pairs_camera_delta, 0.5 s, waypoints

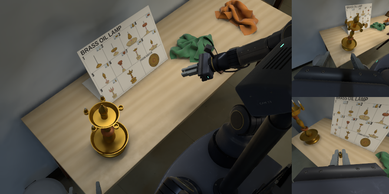R 165 -105 1264, -82 21 53, 15 -83 54, 11. L -185 280 905, -18 -35 92, 98 -18 12, 69. Base. Camera 1199, 0 -55 -84

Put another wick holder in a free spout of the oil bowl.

R: position x=-139 y=+85 z=-121 rotation rx=-0.1 ry=-9.7 rz=-14.3 grip=-11 | L: position x=+0 y=+0 z=+0 | base forward=+0 left=+0 turn_left=+0.0
